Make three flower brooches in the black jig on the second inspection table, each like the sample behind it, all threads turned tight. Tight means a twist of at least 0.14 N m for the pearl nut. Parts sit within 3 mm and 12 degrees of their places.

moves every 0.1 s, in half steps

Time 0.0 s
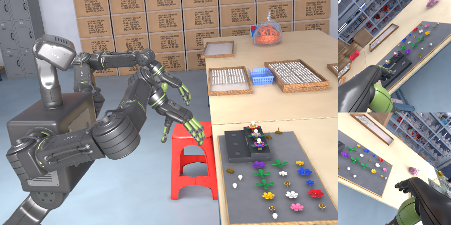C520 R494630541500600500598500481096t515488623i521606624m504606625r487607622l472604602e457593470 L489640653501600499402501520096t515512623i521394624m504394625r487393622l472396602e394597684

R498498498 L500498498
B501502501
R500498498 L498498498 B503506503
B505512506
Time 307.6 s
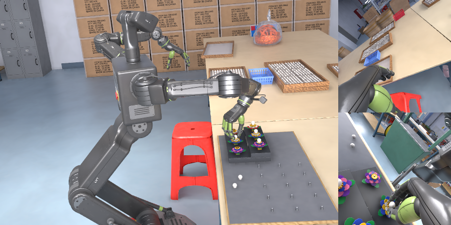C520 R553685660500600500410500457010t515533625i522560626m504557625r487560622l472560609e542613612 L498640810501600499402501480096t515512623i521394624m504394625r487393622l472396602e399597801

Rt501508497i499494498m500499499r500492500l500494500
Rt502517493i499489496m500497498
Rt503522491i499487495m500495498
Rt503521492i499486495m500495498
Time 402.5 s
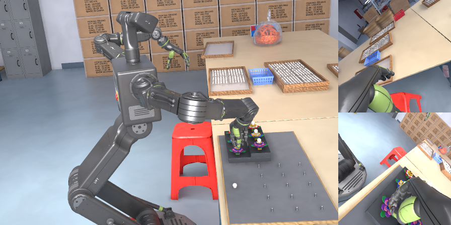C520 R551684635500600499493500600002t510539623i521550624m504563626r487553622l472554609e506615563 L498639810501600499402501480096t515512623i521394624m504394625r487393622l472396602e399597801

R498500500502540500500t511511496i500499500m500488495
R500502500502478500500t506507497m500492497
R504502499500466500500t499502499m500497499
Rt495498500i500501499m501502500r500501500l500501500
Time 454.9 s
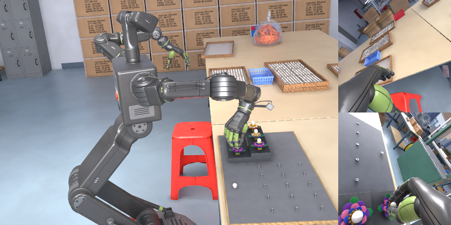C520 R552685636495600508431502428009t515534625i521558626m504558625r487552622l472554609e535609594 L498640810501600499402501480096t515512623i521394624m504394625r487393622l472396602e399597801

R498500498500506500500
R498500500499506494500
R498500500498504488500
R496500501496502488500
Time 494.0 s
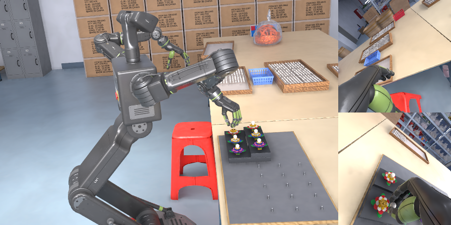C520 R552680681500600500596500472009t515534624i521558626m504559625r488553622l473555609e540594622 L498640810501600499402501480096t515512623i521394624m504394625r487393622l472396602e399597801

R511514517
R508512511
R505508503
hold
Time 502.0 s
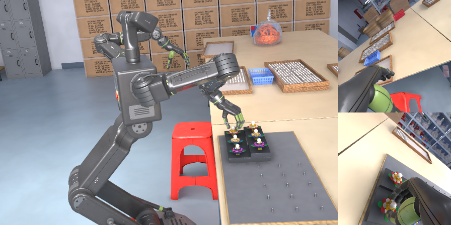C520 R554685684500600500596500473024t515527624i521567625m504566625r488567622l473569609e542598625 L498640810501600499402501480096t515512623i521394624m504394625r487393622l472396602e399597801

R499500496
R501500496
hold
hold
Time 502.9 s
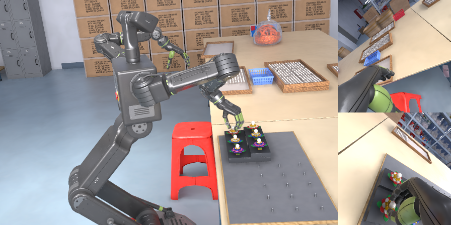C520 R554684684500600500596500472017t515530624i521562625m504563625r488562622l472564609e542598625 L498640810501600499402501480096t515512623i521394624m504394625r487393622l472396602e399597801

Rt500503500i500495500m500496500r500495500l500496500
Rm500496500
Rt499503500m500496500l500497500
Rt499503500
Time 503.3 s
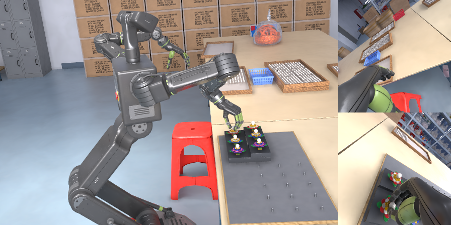C520 R554684684500600500596500472011t515533624i521559626m504558625r488558622l472561609e542598625 L498640810501600499402501480096t515512623i521394624m504394625r487393622l472396602e399597801

Rt500501500m500501500r500499500l500498500
Rt501503499i499497499m500500499r500495500l500495500
hold
R500498498500506500500i500496499m500499500r500496500l500496500
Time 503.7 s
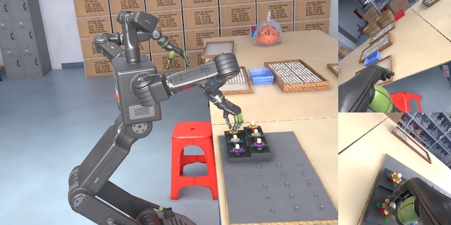C520 R554684684500600500596500472010t515533624i521558625m504559624r488554622l472556609e542598625 L498640810501600499402501480096t515512623i521394624m504394625r487393622l472396602e399597801

R500498498500542500500
R502500500500580500500
R500500500500596500500m500499500
R500498498500600500500t500503500e504526552
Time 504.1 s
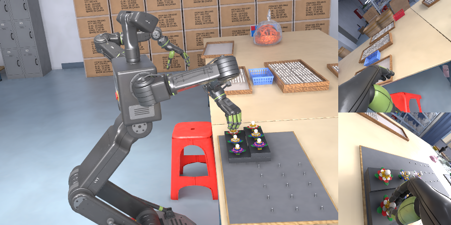C520 R554684684500600500564500423009t515533624i522557625m504558625r488553622l472555609e543603633 L498640810501600499402501480096t515512623i521394624m504394625r487393622l472396602e399597801

R501498496500600500500t501504499
R501500496500598500500t501505499i499497499m500498499r500499500
R499500496500598500500t501506498i499496499l500499500
R499498496500600500500m500497499
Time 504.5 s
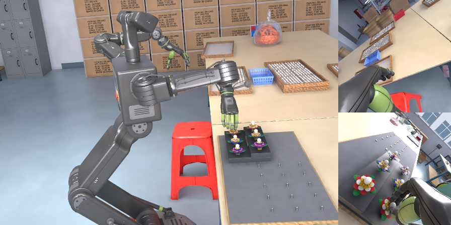C520 R554684683500600500493500400008t515534624i521557625m504558625r488552622l472554609e544609640 L498640810501600499402501480096t515512623i521394624m504394625r487393622l472396602e399597801

R499500496500598500500
R499500496500598500500t502506499
R499500496500598500500
R497500496500598500500e502510471
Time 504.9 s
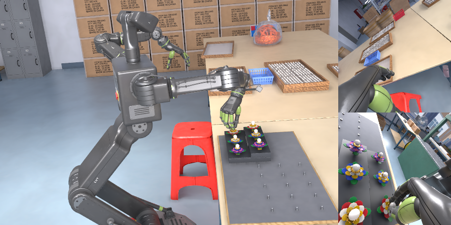C520 R554684683500600500426500432008t515534624i521557625m504558625r488552622l472554609e544615638 L498640810501600499402501480096t515512623i521394624m504394625r487393622l472396602e399597801

R497500496500598500500
R497500496500598498500
R497500496500600498500
R497500496502600500500t501505499m500499500
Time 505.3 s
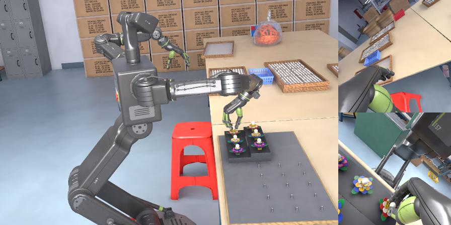C520 R554684683500600499400500501008t515534624i521557625m504557625r488552622l472554609e544616627 L498640810501600499402501480096t515512623i521394624m504394625r487393622l472396602e399598801

R497500496502600500500t501504499
R498500498500598500500i500497499
R498500498500598500500
R498500498502598498500t501503499
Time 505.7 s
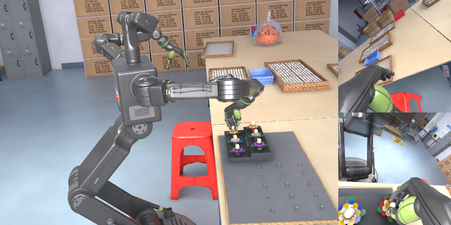C520 R554684683500600499428500569008t515534624i521557625m504558625r488552622l472554609e541616608 L498640810501600499402501480096t515512623i521394624m504394625r487393622l472396602e399598801

R498500498502600498500i500498499e471472426
R498500498502594500500t500502500
R498500498502556500500t500501500i500499500m500499500
R498500498502518500500t500499500i500501500m500501500r500501500l500501500
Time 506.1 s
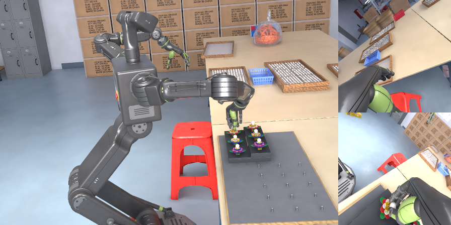C520 R553684683499600500474500597009t515533624i522557625m504558625r488552622l472554609e536610596 L498640810501600499402501480096t515512623i521394624m504394625r487393622l472396602e399597801

R500500498t501497500i500503500m500503500r500504500l500504500
Rt501495500i500506500m500506500r500506500l500506500
Rt500493500i500510500m500508500r500514500l500511500
Rt500496500i500507500r500511500
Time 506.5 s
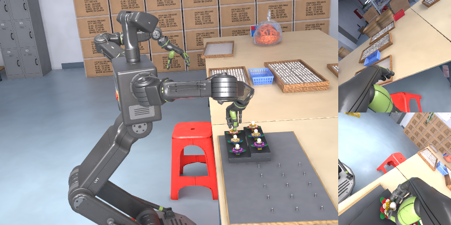C520 R554684683499600500474499597022t515527624i522565625m504565625r488562622l472563609e536610596 L498640810501600499402501480096t515512623i521394624m504394625r487393622l472396602e399597801

Rr500508500l500509500
R500498498500492500500
R500500498498454498500
R502500498500412498500
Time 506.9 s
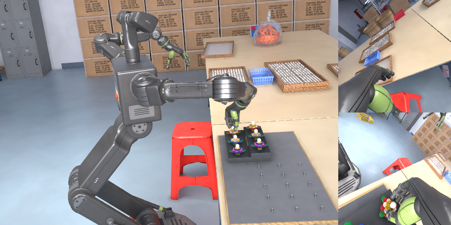C520 R554685683500600499452501588025t515527624i522567625m504567625r488567622l472569609e537612598 L498640810501600499402501480096t515512623i521394624m504394625r487393622l472396602e399597801

R502500498500394502500
R502498498500390502500
R500498498500388500500
R500498498500390500500
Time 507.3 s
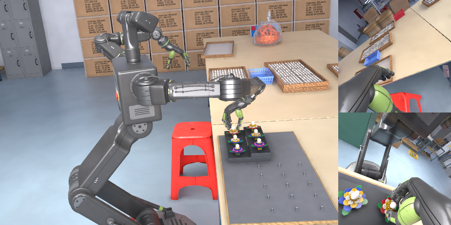C520 R554685683500600501403500524025t515527624i522567625m504567625r488567622l472569609e543617615 L498640810501600499402501480096t515512623i521394624m504394625r487393622l472396602e399597801

R500498500498388500500e513498601
R500498500498390500500
R502498498500390498500
R502498498500390498500
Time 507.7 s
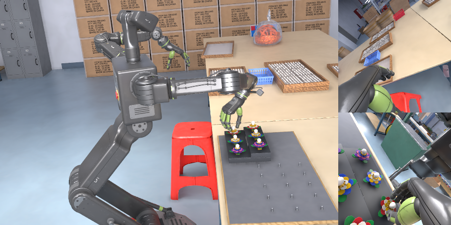C520 R554685683499600501417500444025t515527624i522567625m504567625r488567622l472569609e545617633 L498640810501600499402501480096t515512623i521394624m504394625r487393622l472396602e399596801

R500496498498390498500
R500498500498388498500e495474535
R500498500500388498500
R500498500500390500500
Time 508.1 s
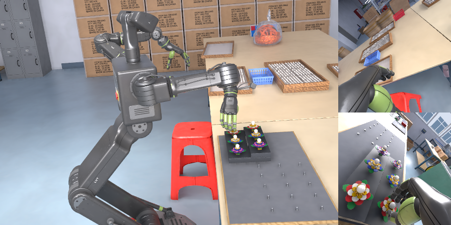C520 R554685683500600501486500401025t515527624i522567625m504567625r488567622l472569609e544612640 L498640810501600499402501480096t515512623i521394624m504394625r487393622l472396602e399597801

R500496500500390500500
R498498500500390500500e496460486
R498498498500392500500
R498498498500392500500
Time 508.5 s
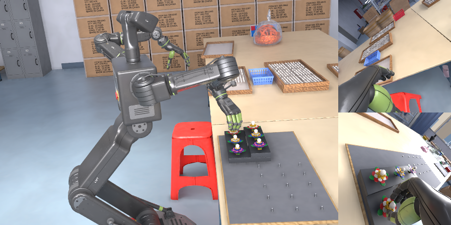C520 R554685684500600500565500424025t515527624i522567625m504567625r488567622l472569609e543604636 L498640810501600499402501480096t515512623i521394624m504394625r487393622l472396602e399597801

R498498498500392500500
R498498498500400500500
R498498498500438500500
R498498498502478500500
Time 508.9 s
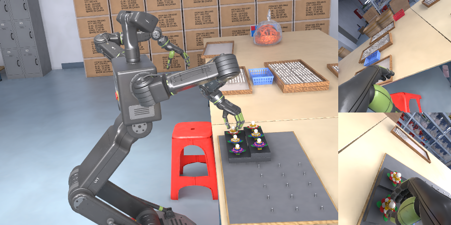C520 R554684683500600500596500473025t515527624i522567625m504567625r488567622l472569609e542599625 L498640810501600499402501480096t515512623i521394624m504394625r487393622l472396602e399597801

hold
hold
hold
hold
Rt500506500i499495500m500495500r500495500l500495500
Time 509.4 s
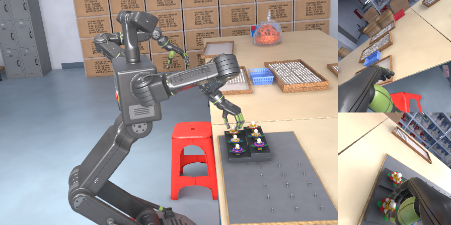C520 R554684684500600500596500473025t515527624i522567625m504567625r488567622l472569609e542599624 L498640810501600499402501480096t515512623i521394624m504394625r487393622l472396602e399597801

hold
Ri500495500m500495500r500495500l501495500
Rt500504500i500495500m500495500r500495500l501495500
Rt500502500i500499500m500499500
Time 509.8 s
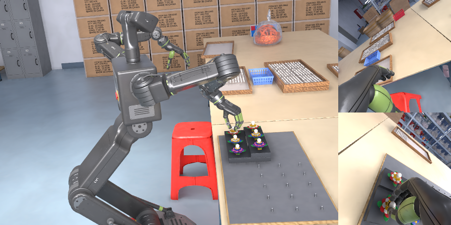C520 R554684684500600500596500472012t515533624i521560626m504560626r488560622l473562609e542599624 L498640810501600499402501480096t515512623i521394624m504394625r487393622l472396602e399597801

Rt500507498i500497499m500498499
Rt500506498i500497499r500495500l500495500
Rt500503499
R502498500500522500500
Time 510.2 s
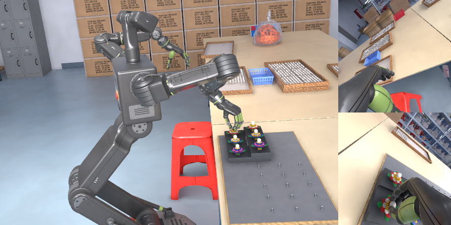C520 R554684683500600500595500470009t515536624i521560625m504559625r488555622l473557609e542599624 L498640810501600499402501480096t515512623i521394624m504394625r487393622l472396602e399597801

R502498498500562500500
R502500498500590500500
R502500498498600500500e505526560
R500498498498600500500t501504499
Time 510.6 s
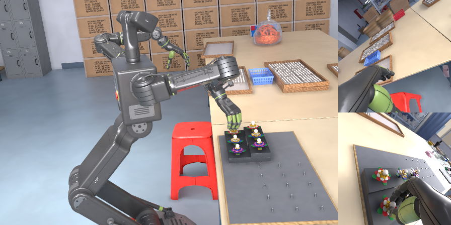C520 R554684684500600500556500417009t515535624i521559625m504559625r488554622l473556609e543604635 L498640810501600499402501480096t515512623i521394624m504394625r487393622l472396602e399597801

R499498496500600500500m500499500
R501500496500598500500t502505499i500497499
R501500496500600500500t502505499m501498500
R499500496500598500500i499496499
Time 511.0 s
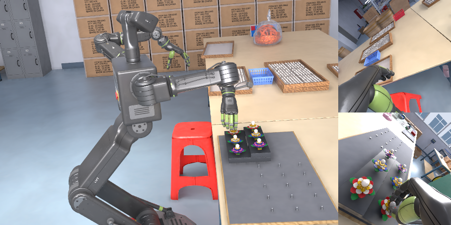C520 R554684683500600500484500401008t515536624i521559625m504559625r488554622l473556609e544611640 L498640810501600499402501480096t515512623i521394624m504394625r487393622l472396602e399597801

R499500496500598500500t502505499
R499500496500600498500m500498499r500499500l500499500
R499500496500598498500t502506498i500496499e503516479
R497500494500598500500
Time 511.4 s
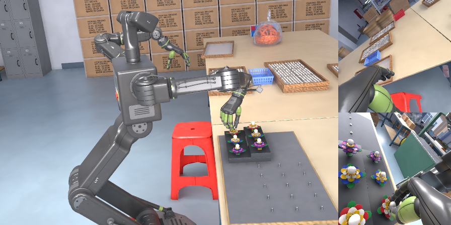C520 R554684683500600500420500439008t515536624i521559625m504558625r488554622l473556609e544616637 L498640810501600499402501480096t515512623i521394624m504394625r487393622l472396602e399597801

R497500494500600500500
R497500496502598500500
R497500496502598498500
R497500496500598498500
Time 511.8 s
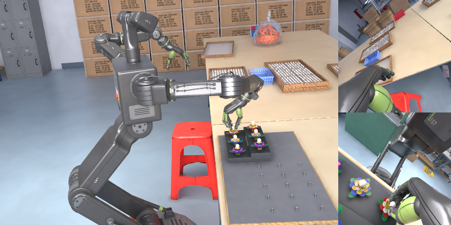C520 R554684683500600499401500510008t515536624i521559625m504558625r488554622l473555609e544618624 L498640810501600499402501480096t515512623i521394624m504394625r487393622l472396602e399597801

R497500496500600500500e485492415
R497500496502600500500
R497500496502600498500
R498500498502600498500
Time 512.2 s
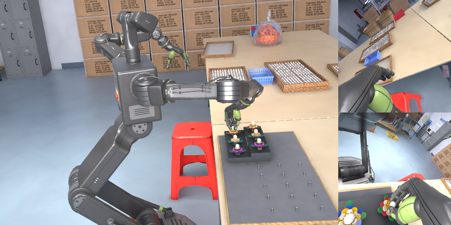C520 R554684683499600499436500576008t516536624i521559625m504558625r488554622l473555609e540616606 L498640810501600499402501480096t515512623i521394624m504394625r487393622l472396602e399597801

R496500499502598498500
R496498499502574498500t501503500i500498500m500499500
R498498498502536498500t499500500i500500501m500500501
R500500498502486500500t500498500i500502500m500502500r500502500l500502500
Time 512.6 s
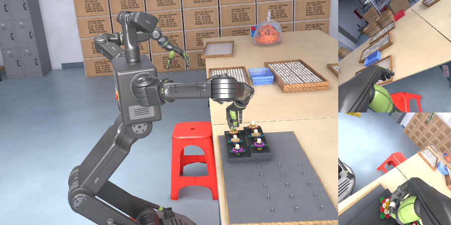C520 R554684683500600500472500596009t515535624i521560626m504559625r488554622l473555609e536611595 L498640810501600499402501480096t515512623i521394624m504394625r487393622l472396602e399597801

R502502498500434500500t500496499i500504499m500504499r500505500l500505500
R502502498500402500500t500493499i500507499m500508499r500513500l500512500
R502500498500392500500t500494500m500507500r500511500
R502498498500390500500t500496501m500504501r500508500l500508500
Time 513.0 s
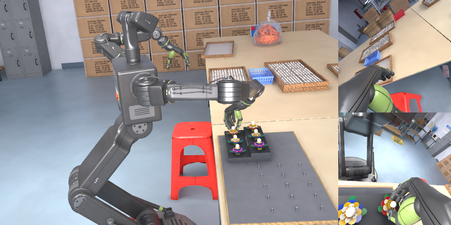C520 R554685683500600500416500554023t515528624i521566625m504566625r488565622l473567609e541617607 L498640810501600499402501480096t515512623i521394624m504394625r487393622l472396602e399597801

R500496500500390500500i500501500e523502600
R500498498500390500500
R502498498500390498500
R502500498498388498500
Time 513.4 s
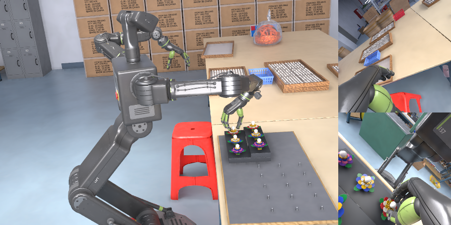C520 R554685683499600501403500474024t515527624i521567625m504567625r488567622l473569609e545618627 L498640810501600499402501480096t515512623i521394624m504394625r487393622l472396602e399597801

R502496500498390498500
R500496500500390498500
R500498500500388498500
R502498498498390498500e496472527
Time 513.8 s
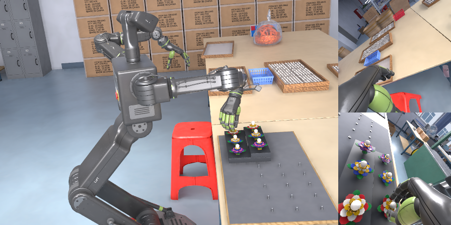C520 R555685683499600501454500411024t515527624i521567625m504567625r488567622l473569609e544615639 L498640810501600499402501480096t515512623i521394624m504394625r487393622l472396602e399597801

R500496500500390498500
R500498500500390500500
R498498500500392500500
R498498500500390500500
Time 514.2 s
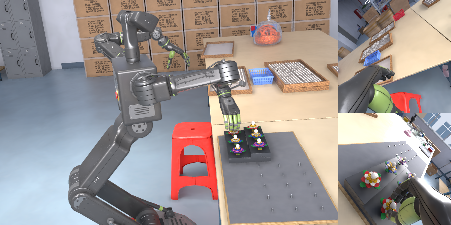C520 R555685684500600500536500407024t515527624i521567625m504567625r488567622l473569609e544609638 L498640810501600499402501480096t515512623i521394624m504394625r487393622l472396602e399597801

R498498498500390500500e495460466
R498498498500392500500
R498498498500392500500
R498496498500414500500
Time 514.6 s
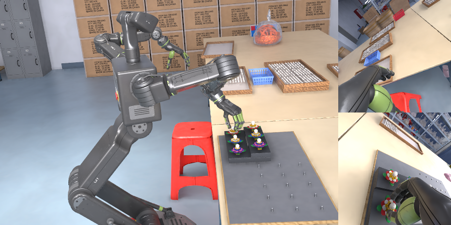C520 R554685683500600500593500462024t515527624i521567625m504567625r488567622l473569609e543601628 L498640810501600499402501480096t515512623i521394624m504394625r487393622l472396602e399597801

R498498498500456500500
hold
hold
hold
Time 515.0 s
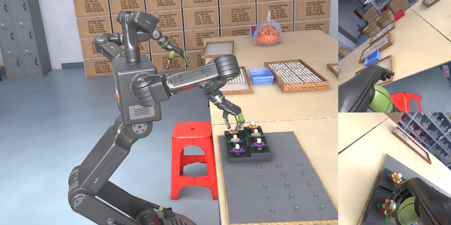C520 R554685684500600499596500473024t515527624i521567625m504567625r488567622l473569609e542600624 L498640810501600499402501480096t515512623i521394624m504394625r487393622l472396602e399597801

hold
R497498496
Rt500506500i500496500m500495500r500494500l500495500
hold
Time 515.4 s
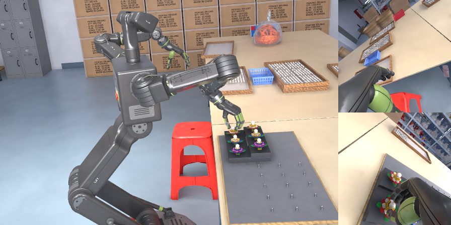C520 R554685683500600500596500472019t515530624i521565625m504564625r488564622l472566609e542600624 L498640810501600499402501480096t515512623i521394624m504394625r487393622l472396602e399597801

Ri500495500m500495500r500494500l500495500
Rt500504500i500495500m500495500r500496500l500495500
Ri500495500
Rt500503499i500499499m500499499l500498500
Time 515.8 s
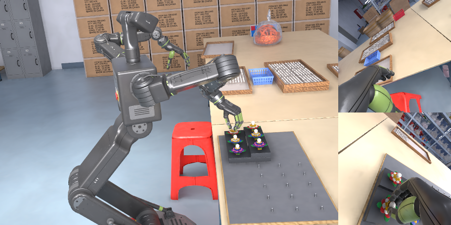C520 R554684683500600500596500472010t515534625i521560625m504559626r488559622l472561609e542600624 L498640810501600499402501480096t515512623i521394624m504394625r487393622l472396602e399597801

Rt500507498i499498499m500499499r500496500l500496500
hold
R500500498502506500500i500497499
R500500498502542500500i500496499m500498499
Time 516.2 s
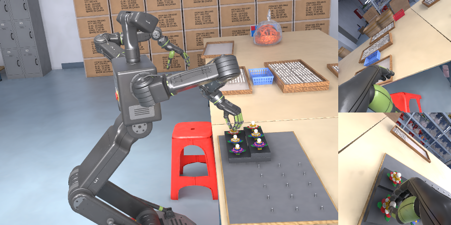C520 R554685683500600500594500466009t515536624i521560625m504559625r488555622l472557609e542600624 L498640810501600499402501480096t515512623i521394624m504394625r487393622l472396602e399597801

R500500498500580500500m500497499
R502500498498596500500r500499500e506520564
R502500498500600500500t502505498
R501498496500598500500
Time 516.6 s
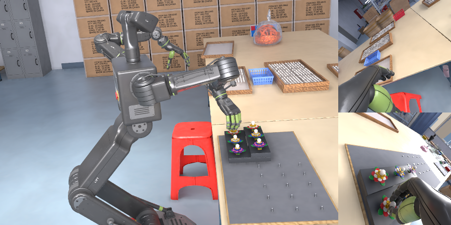C520 R554685684500600500548500412008t514536624i521559625m504559625r488555622l472557609e543605636 L498640810501600499402501480096t515512623i521394624m504394625r487393622l472396602e399597801

R499498494500598500500
R499500496500600500500
R499500496500598500500
R499500496500598500500
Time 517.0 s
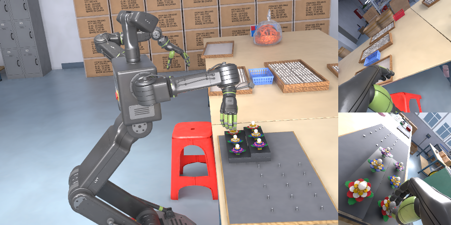C520 R554684683500600500475500403008t515536623i521560625m504558625r488554622l472557609e544612640 L498640810501600499402501480096t515512623i521394624m504394625r487393622l472396602e399597801

R499500496500600500500
R499500496500598500500
R499500494500600500500
R499500496500598498500
